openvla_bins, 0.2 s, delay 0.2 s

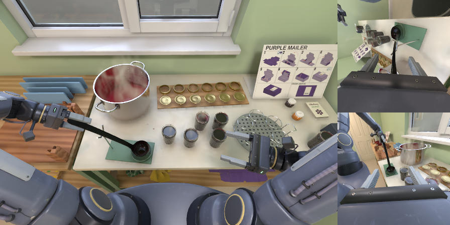R 193 109 538, -92 -20 33, 36 -76 54, 81. L -328 47 629, 77 31 56, -64 39 66, 81. Base. Head 0 54. Camera 755, 0 -58 -81

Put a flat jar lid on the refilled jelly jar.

119 118 144 122 144 130 188 112 122 116 128 128 128 188 128 128 128 128 128
